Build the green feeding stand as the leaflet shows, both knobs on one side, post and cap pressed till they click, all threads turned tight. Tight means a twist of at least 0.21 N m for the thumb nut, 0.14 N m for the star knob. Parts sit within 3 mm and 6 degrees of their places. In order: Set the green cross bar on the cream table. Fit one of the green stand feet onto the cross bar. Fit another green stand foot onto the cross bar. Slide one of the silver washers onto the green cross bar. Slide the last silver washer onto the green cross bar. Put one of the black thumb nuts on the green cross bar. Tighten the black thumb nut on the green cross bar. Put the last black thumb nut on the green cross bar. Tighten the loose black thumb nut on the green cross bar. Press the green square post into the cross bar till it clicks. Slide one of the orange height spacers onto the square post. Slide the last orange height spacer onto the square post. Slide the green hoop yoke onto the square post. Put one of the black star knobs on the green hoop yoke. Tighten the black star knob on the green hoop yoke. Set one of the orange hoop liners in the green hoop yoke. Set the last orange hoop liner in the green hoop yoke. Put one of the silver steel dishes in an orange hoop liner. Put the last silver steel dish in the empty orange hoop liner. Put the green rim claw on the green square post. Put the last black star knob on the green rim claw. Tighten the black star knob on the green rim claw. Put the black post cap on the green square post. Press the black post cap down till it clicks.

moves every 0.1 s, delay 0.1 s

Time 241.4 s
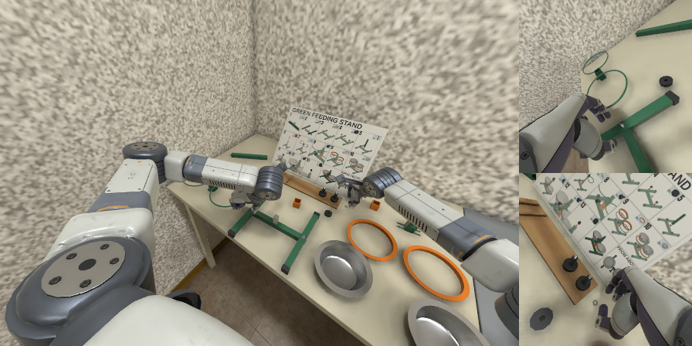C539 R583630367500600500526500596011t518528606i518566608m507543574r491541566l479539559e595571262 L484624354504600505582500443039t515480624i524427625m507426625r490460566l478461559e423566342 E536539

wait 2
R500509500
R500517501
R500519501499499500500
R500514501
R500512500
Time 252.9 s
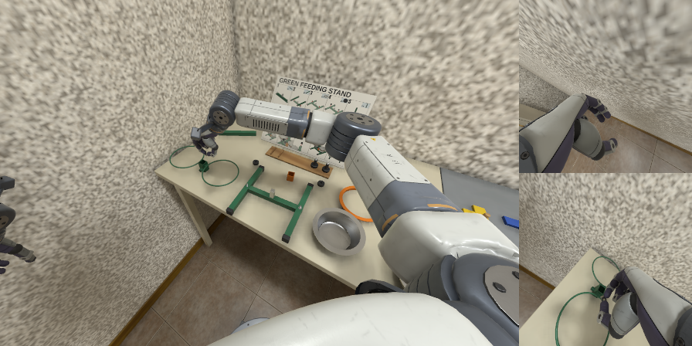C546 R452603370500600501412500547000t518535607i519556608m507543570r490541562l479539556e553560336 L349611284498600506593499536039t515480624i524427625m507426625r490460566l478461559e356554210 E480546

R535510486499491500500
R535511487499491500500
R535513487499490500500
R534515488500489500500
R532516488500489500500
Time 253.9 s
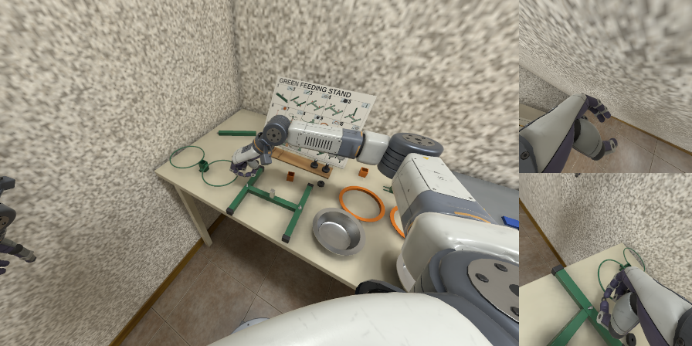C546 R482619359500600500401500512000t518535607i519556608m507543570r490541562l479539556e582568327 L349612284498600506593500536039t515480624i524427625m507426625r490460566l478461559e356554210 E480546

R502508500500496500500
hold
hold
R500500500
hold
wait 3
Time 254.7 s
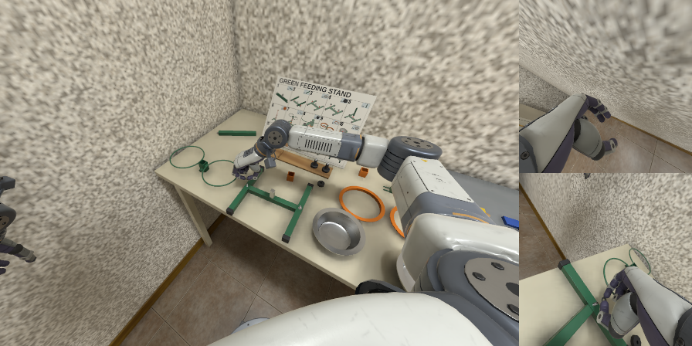C546 R483621359500600500400500509000t518535607i519556608m507543570r490541562l479539556e582569327 L349612284498600506593500536039t515480624i524427625m507426625r490460566l478461559e356554210 E480546

R500505499
R501511499
R501513499499500500500
R501512499e500501500
R500509500
R499505502
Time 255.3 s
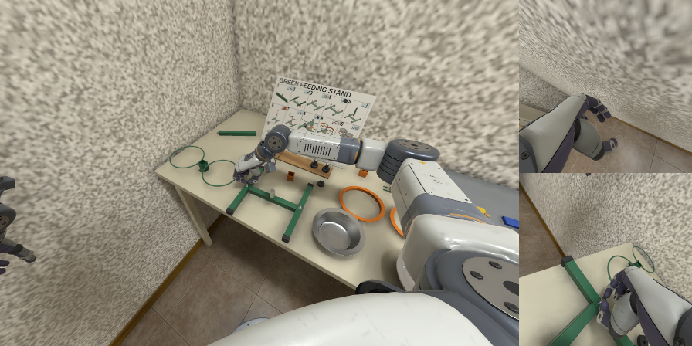C546 R483626358500600499400500509000t518535607i519556608m507543570r490541562l479539556e582570327 L349611284498600506593500536039t515480624i524427625m507426625r490460566l478461559e356554210 E480546

R498503501
hold
R500502500
R500504500
hold
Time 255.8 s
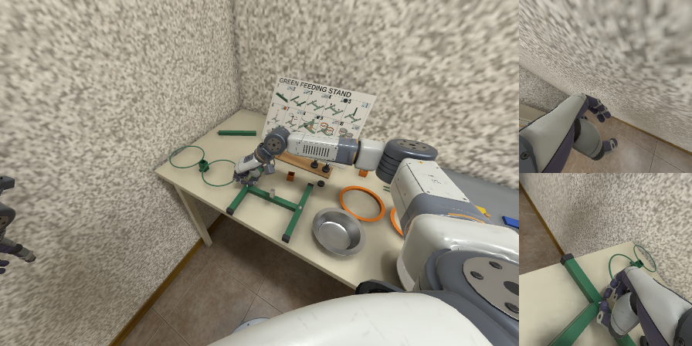C546 R483628359500600499400500509000t518535607i519556608m507543570r490541562l479539556e581571327 L349611284498600506593500536039t515480624i524427625m507426625r490460566l478461559e356554210 E480546

hold
hold
R500503500
R500506500t500501500
R500505500i500499500
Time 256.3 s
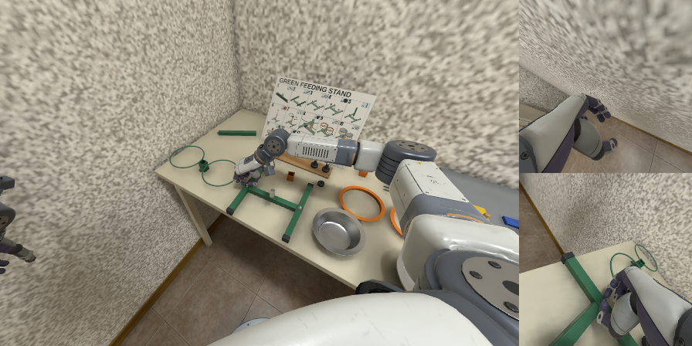C546 R483630359500600500400500509000t518535607i519556608m507543570r490541562l479539556e581572327 L349611284498600506593500536039t515480624i524427625m507426625r490460566l478461559e356554210 E480546

Rt500499500i500501500
Rt500497500i500504500
Rt500494500i499506500
Ri499508500m500500502r500500502l500500501
Rm500500503l500500502
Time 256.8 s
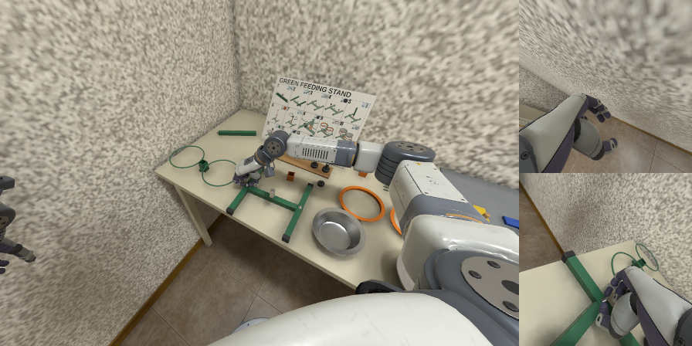C546 R483630359500600499400500509008t518530607i518562608m507543571r490540563l479539557e581572327 L349611284498600506593500536039t515480624i524427625m507426625r490460566l478461559e356554210 E480546

Rr500500502
R500499500t500499500i500502500m499500502r500500502l500500502
R500491500
R500483500
R500480500
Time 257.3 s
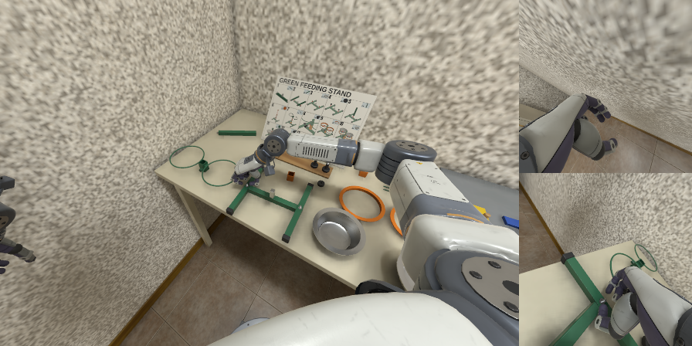C546 R483626359500600500400500509012t518528607i518566608m506543574r490540566l478539559e581570327 L349611284498600506593500536039t515480624i524427625m507426625r490460566l478461559e356554210 E480546

R500480500
R500480500
R500481500
R500488500
hold
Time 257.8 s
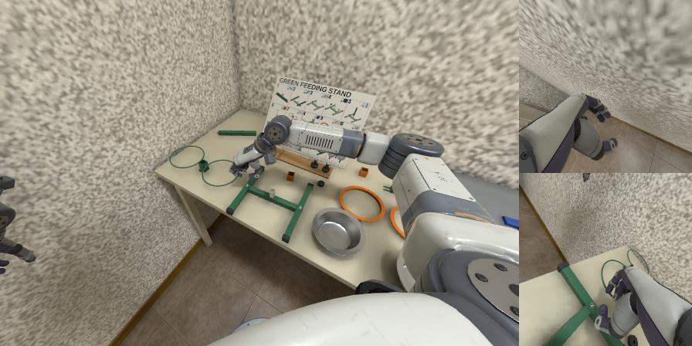C546 R483617359500600500400500509012t518528607i518566608m506543574r490540566l478539559e582567328 L349611284498600506593500536039t515480624i524427625m507426625r490460566l478461559e356554210 E480546

hold
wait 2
B499499496
B495496485
B489492469
B485487454
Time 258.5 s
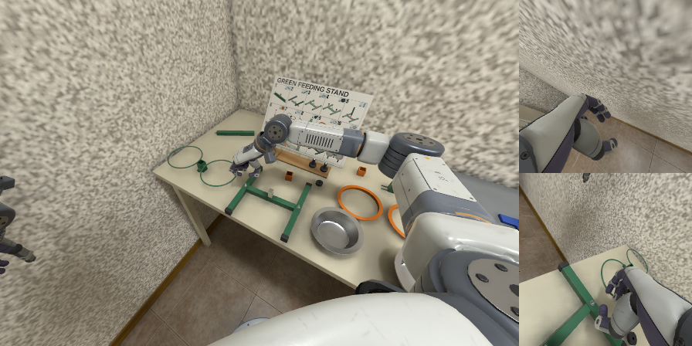C546 R483617359501600499400501509012t518528607i518566608m506543574r490540566l478539559e586567326 L349612284499600506593499536039t515480624i524427625m507426625r490460566l478461559e357554211 E480546

B482483442
B479480435
B479478431
B481478433
B484479436
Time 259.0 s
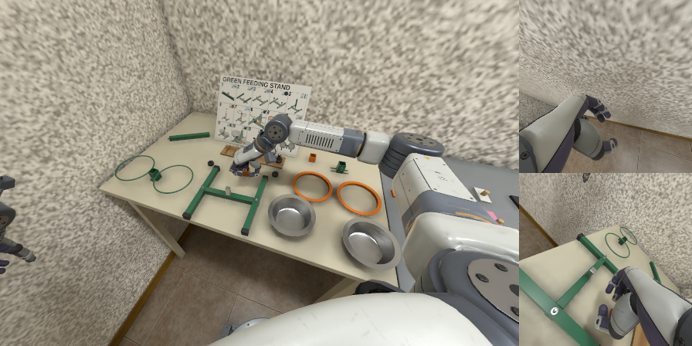C546 R483617359500600500400500509012t518528607i518566608m506543574r490540566l478539559e586567325 L349611284498600506593500536039t515480624i524427625m507426625r490460566l478461559e357554213 E480546

B487481446
B491485458
B495490473
hold
hold
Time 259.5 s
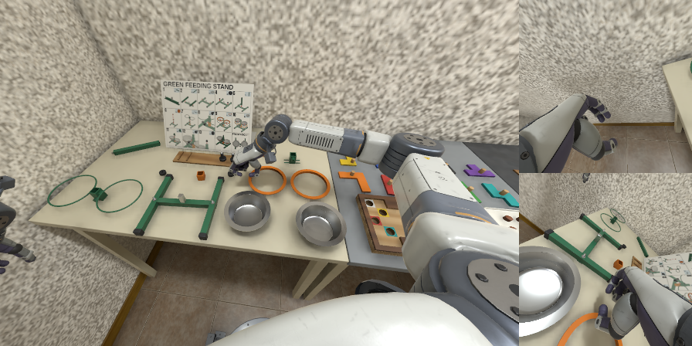C546 R482617359500600499400500509012t518528607i518566608m506543574r490540566l478539559e581567327 L348611284498600506593500536039t515480624i524427625m507426625r490460566l478461559e355554210 E480546

hold
hold
hold
hold
hold
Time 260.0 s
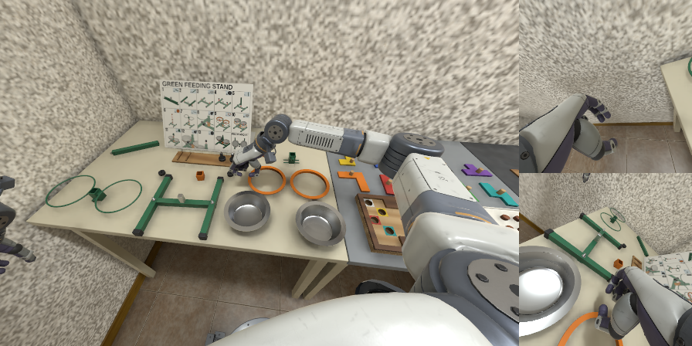C546 R483617359500600499400500509012t518528607i518566608m506543574r490540566l478539559e582567328 L348611284498600506593500536039t515480624i524427625m507426625r490460566l478461559e355554210 E480546

hold
hold
Rt500497504i499504506m500500505
Rt500487513i498516515m499505522
Rt502472517i501529516m499527543
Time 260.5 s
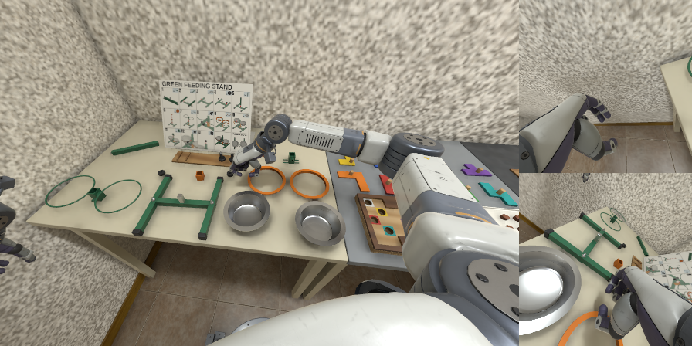C546 R483617359500600499400500509016t518526610i517570613m506543578r490540566l478539559e582567328 L349611284498600506593500536039t515480624i524427625m507426625r490460566l478461559e356554210 E480546

Rt499468511i503529508m500552543
Rt499474502i507519500m501552525
Rt497487498i503508499m501536506
Ri504504499m501517500
Ri502501500
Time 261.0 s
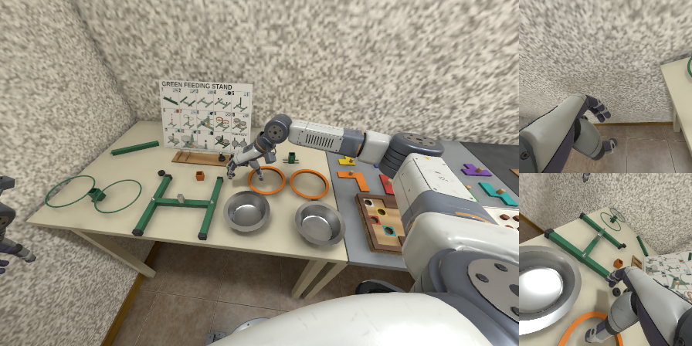C546 R483617359500600499400500509096t516489623i522605624m506602625r490540566l478539559e582567328 L349611284498600506593500536039t515480624i524427625m507426625r490460566l478461559e356554210 E480546

hold
Rt500501501i500499500m500499500
R492497508t500518502i500488501m500488500
R481492519500501500500t500517502
R472493527i500492499m500488500
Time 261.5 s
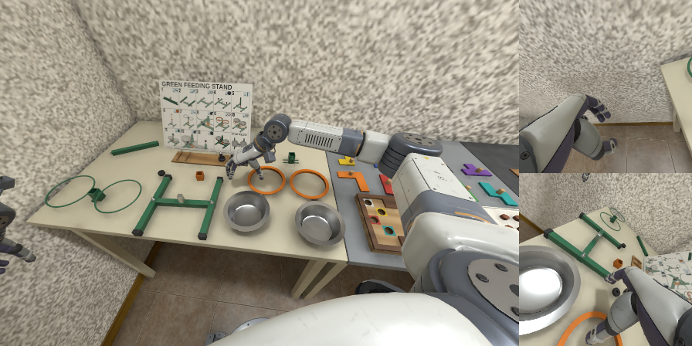C546 R480616362500600500400500509084t515498625i523595627m506599625r490540566l478539559e577567330 L348611284498600506593500536039t515480624i524427625m507426625r490460566l478461559e355554210 E480546

R468500531500501500500t500509499i500492499m500488500
R470510529501501500500t500510500i500490500m500488500
R475520525501502500500t500510500i500488500m500488500
R484519517t500504500i500495500m500495500
R494509507t500502500i500495500m500495500
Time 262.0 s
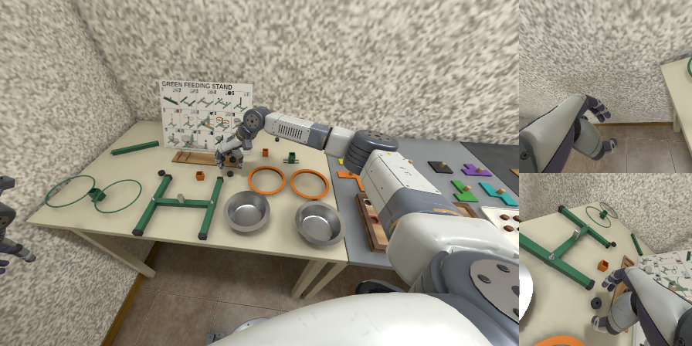C546 R465620376500600499401501512051t515515625i523580626m506580626r490540566l478539559e558570334 L349611284498600506593500536039t515480624i524427625m507426625r490460566l478461559e356554210 E480546

R499502501t500500499i500499500m500499500
Rt500501500i500498500m500498500r500500499l501500499
Rt500502500i500498500m500498500r500499500l501500500
Rt500503500r500500499l500500499
Ri500498500m500498500r500500501l500500501
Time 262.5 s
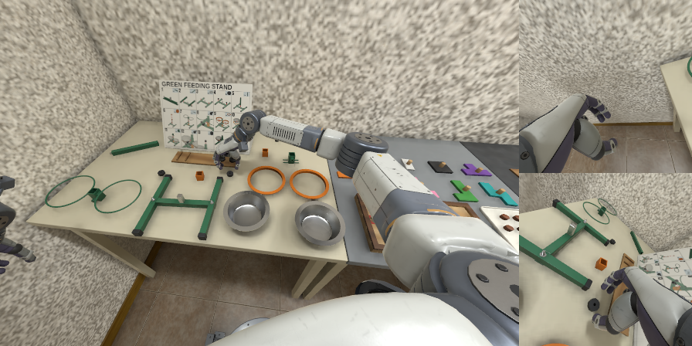C546 R464621377500600500401500512046t515516624i523577626m506577625r490540565l479539559e558571334 L349611284498600506593500536039t515480624i524427625m507426625r490460566l478461559e356554210 E480546

Rt499500500i501500500m501500500
Rm500501500
Rt500499500i500501500
hold
R500505500
R500513500e498503500
R500517500e500505498
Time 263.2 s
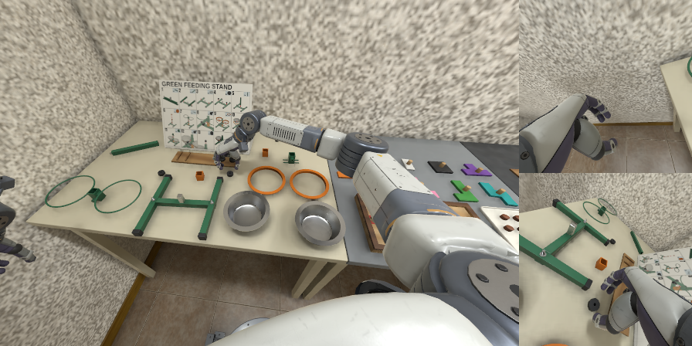C546 R464623377500600500401500512045t515517624i524577626m506577626r490540566l479539560e558571334 L349611284498600506593500536039t515480624i524427625m507426625r490460566l478461559e356554210 E480546

R500516501e498505499
R500514501e499506498
R500512500
R500508500
hold
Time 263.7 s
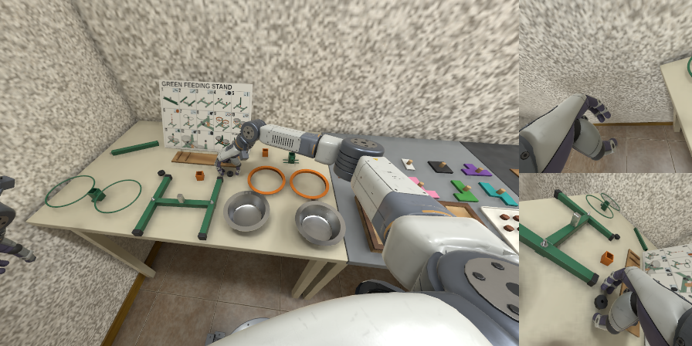C546 R464631377500600500401500512045t515517624i524577626m506577626r490540566l479539560e557574333 L349611284498600506593500536039t515480624i524427625m507426625r490460566l478461559e356554210 E480546

R500501500
Rt500505500i500494500m500495500
hold
Rt500505500i500494500m500495500
Rt500504500i500494500m500495500
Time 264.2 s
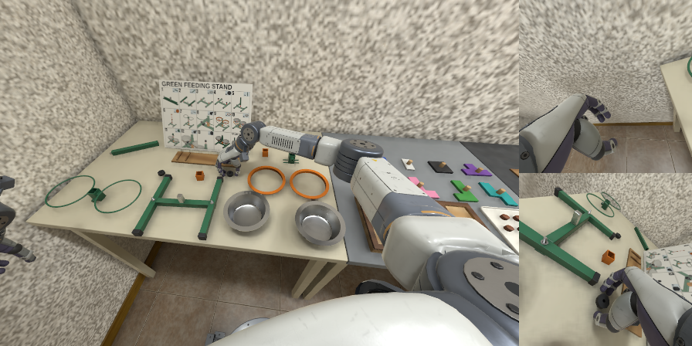C546 R464631377500600500401500512035t515521624i524571626m506572625r490540566l479539560e557574333 L349611284498600506593500536039t515480624i524427625m507426625r490460566l478461559e356554210 E480546

Rt500504500i500494500m500495500
Rt500504500i500494500m500495500
Rt500504500i500494500m500495500
Rt500504500i500494500m500495500
Rt499500500i500498500m500494500
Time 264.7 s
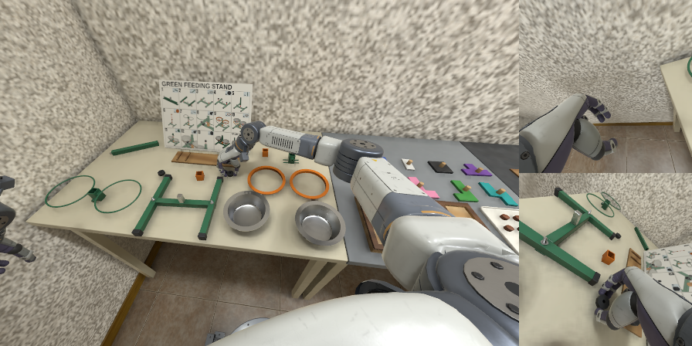C546 R464631377500600500401500512023t515526625i524563626m506564626r490540566l479539560e557574333 L349611284498600506593500536039t515480624i524427625m507426625r490460566l478461559e356554210 E480546

Rm500494500
Rt500506499i499495499m500498499
Rt501514497i499493498m500497498r500500498l500500498
Rt502517496i499492498m500496497r500500497l501500497
R500499500t502515496r500500497
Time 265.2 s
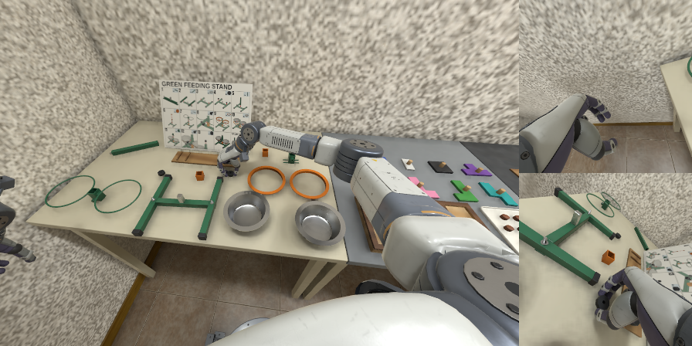C546 R464631377500600500401500512020t515527625i524561626m506562626r490540564l479539558e557574333 L349611284498600506593500536039t515480624i524427625m507426625r490460566l478461559e356554210 E480546

R500496500r500500497l501501497
R500489500t501513497i498492497r500500497
R500481500m500494498r500500497l500500498
R500477500r500500497l500500498
R500480500
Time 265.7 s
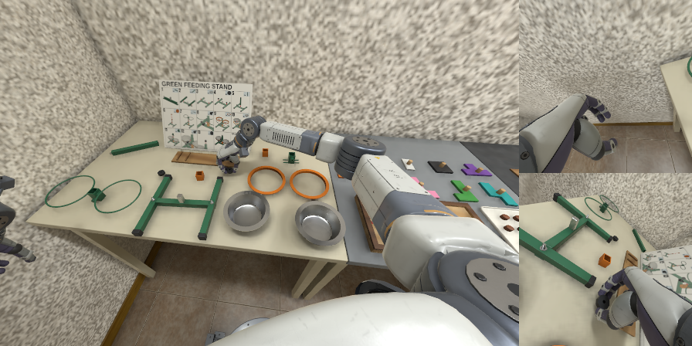C546 R465624377500600500401500512020t515527624i524561626m506562625r490540560l479540554e558571334 L349611284498600506593500536039t515480624i524427625m507426625r490460566l478461559e356554210 E480546

R500489500t502514497r500501497l500501498
hold
R500500500t502515496l500501498
Rr500501499
Ri499491497m500494497l500501499
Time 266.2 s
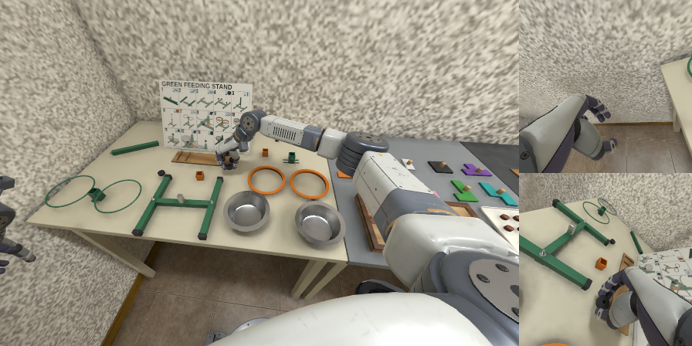C546 R465621377500600500401500512020t515527625i524561626m506563625r490541557l478541552e558570334 L349611284498600506593500536039t515480624i524427625m507426625r490460566l478461559e356554210 E480546

Rt502515496r499501499
R500500500500499500500t502516496m499493497r499501499
R500498500500496500500r500501499
R499496499500492500500
R499494496500487500500
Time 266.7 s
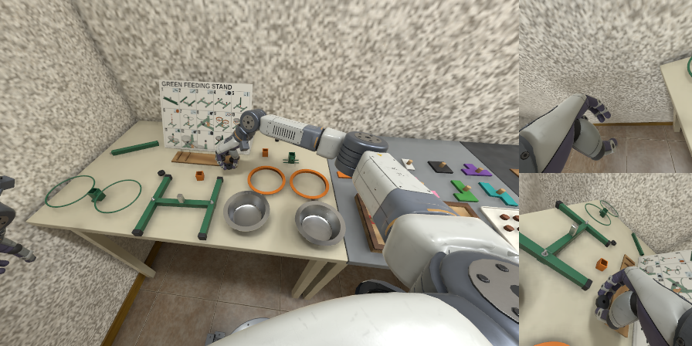C546 R464620377500600500400500506019t515527625i525561626m506562625r490543556l478542551e557570334 L349611284498600506593500536039t515480624i524427625m507426625r490460566l478461559e356554210 E480546

R498493493500483500500
R497493491500482500500
R496493489500482500500e490494502
R496493486500483500500e491495502
R495494484500483500500e490498501
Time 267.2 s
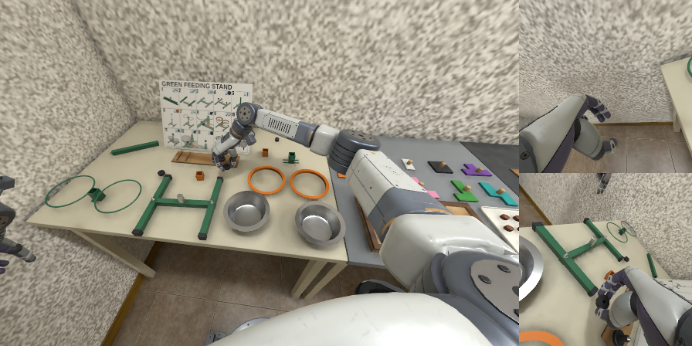C546 R463617371500600500404500473019t515527625i525561626m506562625r490543556l478542551e552569335 L349611284498600506593500536039t515480624i524427625m507426625r490460566l478461559e356554210 E480546

R495495482500482499500
R495495481500482499500
R494496480500482500500
R494496479500482500500
R493497478500482499500
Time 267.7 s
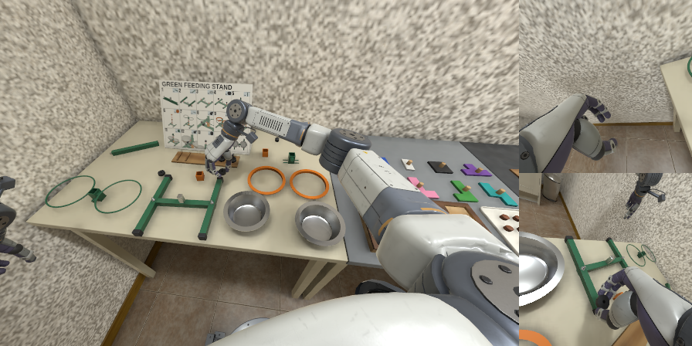C546 R460614361500600501418501442019t515527625i525561626m506562625r490543556l478542551e546569335 L349612284498600506593500536039t515480624i524427625m507426625r490460566l478461559e356554210 E480546

R493498478500483499500
R494500479499483500500t503516496i498490497
R494501479499482500500
R494501480500483500500
R494502481500483499500e486497499
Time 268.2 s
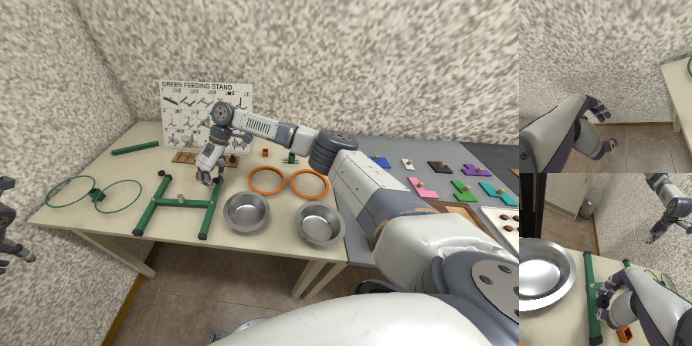C546 R456614349500600501442501419019t516527625i525561626m506562625r490543556l478542551e539569335 L349612284498600506593500536039t515480624i524427625m507426625r490460566l478461559e356554210 E480546

R494504482500482499500e483497499
R495505484500483500500
R496506485499483500500
R497507488500482499500m501494498
R497509491500482499500
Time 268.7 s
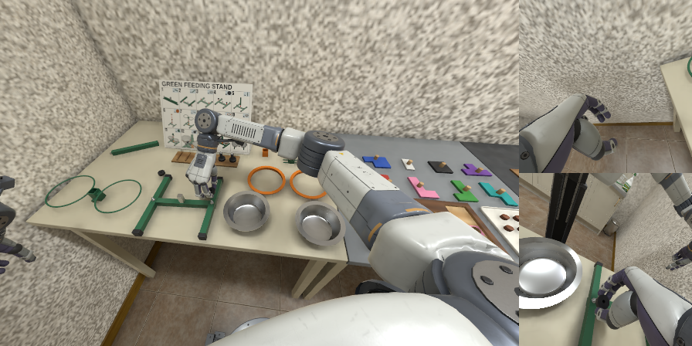C546 R454617341501600501472501404019t516527625i525561626m506562625r490543556l478542551e530569333 L349611284498600506593500536039t515480624i524427625m507426625r490460566l478461559e356554210 E480546

R497509493500483500500
R499509496500487500500
R500507498500491500500
R500503499500495500500
R500501500t502517495i497489496
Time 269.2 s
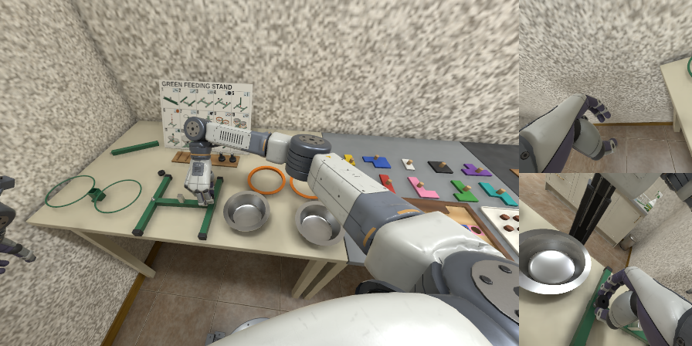C546 R453621338501600501494501400020t516527625i525561626m507562625r490543556l478542551e524570332 L349611284498600506593500536039t515480624i524427625m507426625r490460566l478461559e356554210 E480546

Rt502518495m499493497
R500500500
hold
hold
hold
R501501500500500499500
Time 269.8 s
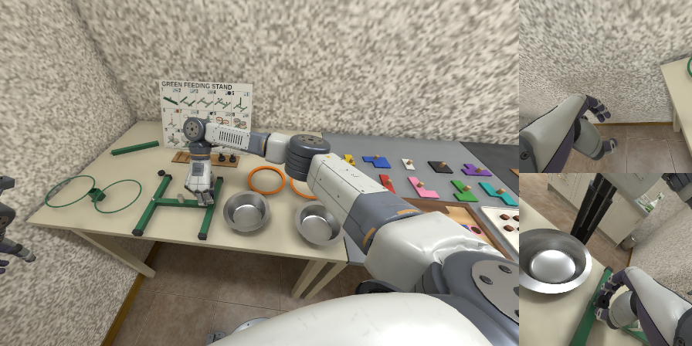C546 R453621339501600501494501400019t516527625i524561626m506562625r490543556l478542551e524570332 L349611284498600506593500536039t515480624i524427625m507426625r490460566l478461559e356554210 E480546

R501502501500500498500
R499503500
R498504499
R499504499
R499503499
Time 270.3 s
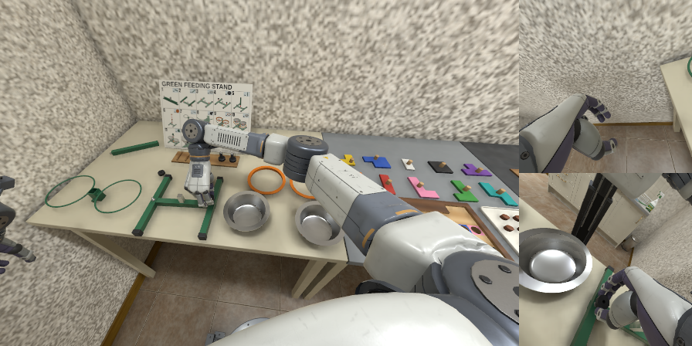C546 R453622338503600501494501400019t516527625i524561626m506562625r490543556l478542551e523571331 L349611284498600506593500536039t515480624i524427625m507426625r490460566l478461559e356554210 E480546

R500504500
R500505501
hold
hold
hold
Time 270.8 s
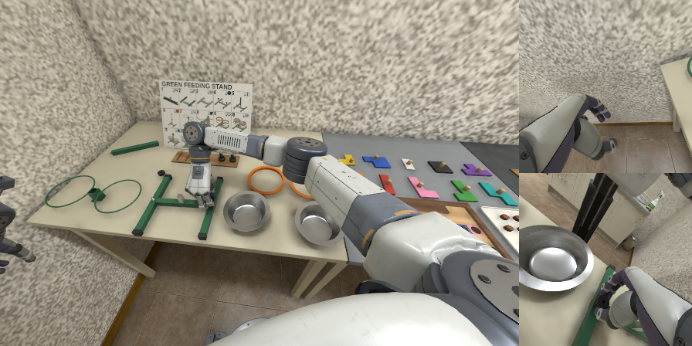C546 R453624338503600501494501400019t516527625i524561626m506562625r490543556l478542551e522572331 L349611284498600506593500536039t515480624i524427625m507426625r490460566l478461559e356554210 E480546

R500501500t502517495i498490496m500494498 L500499500501504500500t500495500i500504500m500504500
R500502500500504500500t502516496i498490497m500495499 L501497501502508500500
R500502500501522500500t502515496i498491497e524503505 L502496501502513500500i500504500m500504500
R500501500502542501500t502514496 L504495503503516499500t500496500i500504500m500504500
R501501500501551501500m500495498 L506495504504518499500i500504500m500504500
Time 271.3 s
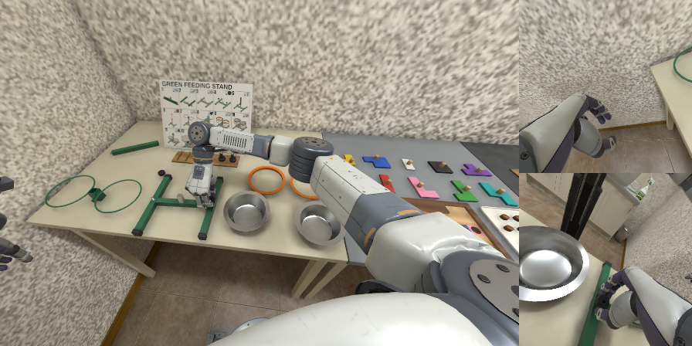C546 R453624339503600502462503407020t515527625i524561626m506562626r490543556l478542551e532573333 L350610285500600509598498519028t515475624i524432625m506432625r490460566l478461559e356553204 E480546

R500501501501553501500m500496498e551506503 L508495506504518500500t500496500i500504500m500504500
R500501501501552501500 L508496507503517500500t500496500i500504500m500504500
R500501500501549501500t502513496i499492497 L509497508503516499500t500496500i500504500m500504500
R500501500501547501500 L511497509503516499500t500496500i500504500m500504500
R500501500501544501500 L511497509503515500500t500496500i500504500m500504500
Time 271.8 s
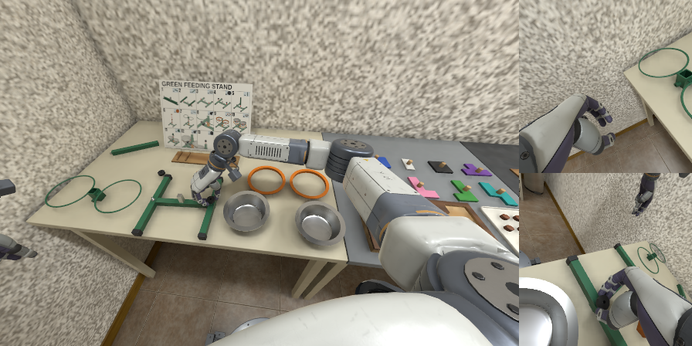C546 R453624339503600501403504476020t514527624i524560625m506563625r490543556l478542551e554574333 L355608289505599515599497486016t515469624i524438625m506438625r490460566l478461559e357552197 E480546

R500501500501542501500e514504497 L511498510503514500500t500496500i500504500m500504500
R500501500501542501500t504513497i498492498 L512498510503514499500t500496500i500504500m500504500
R500501500502543501500 L513498511503514499500t500496500i500505500m500504500
R500501500502547500500 L515498513504515499500t500496500i500505500m500504500
R500501500501551500500 L517499515504517499500t500496500i500505500m500504500
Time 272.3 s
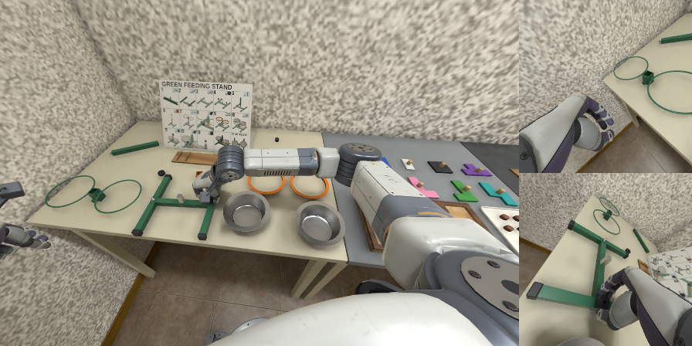C546 R453625339503600501416502554020t514527624i524561626m506563625r490543556l478542551e555579332 L362606295511598518591498459003t515463624i524445625m506444625r490460566l478461559e357552196 E480546

R500501501501553500500 L518500516504518499500t500496500i500505500m500504500
R500501501502554500500e458516494 L519500516504518500500t500496500m500504500
R500501500502554500500 L520500517503518499500t500497499i499502499m500501500
R500501500502553500500e452505493 L521501518503518499500t500492497i498504498m499503498r500500498l501499499
R500501500502536499500e466495497 L522501520504518499500t501491497i498505498m499504498r500500497l501499497
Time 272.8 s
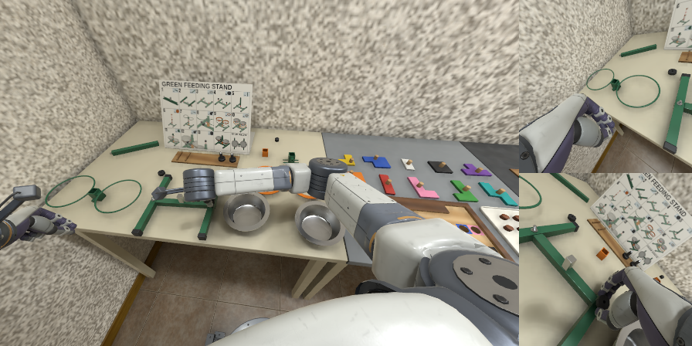C546 R453625339501600501499500600020t515527624i524560626m506563625r490543556l478542551e534586329 L373606305518596519572500431000t515458624i524449625m506448625r490460565l479461559e357553199 E480546

R500501500501514499500 L521501519504518499500t500496499i499502499m500502499r500500497
Rt505513497 L522501519504518499500m500501500r500500497l500500498
R500501500500501499500 L523502519504517500500l500499498
L523502520504518499500r500499498
Rt503513497 L521503519503518499500
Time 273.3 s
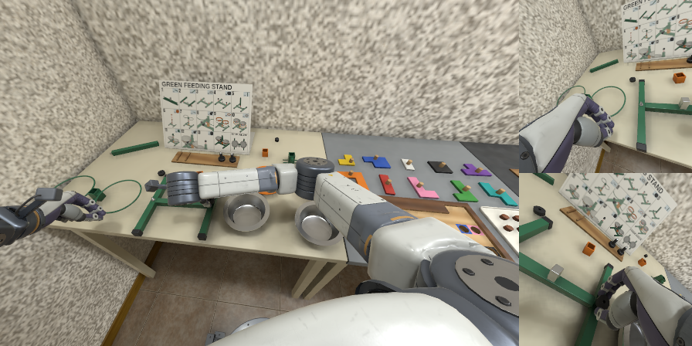C546 R453625339503600501512498599020t516527624i524561626m506563625r490543556l478542551e530585328 L386607315526595518544505411000t515458624i523449625m506449625r490459561l479460555e356555206 E480546

L521503519504517499500e499502519
L521504519504517499500e499500519
L520503519504518500500
R500501500 L520505518503518500500
L519505517503518499500
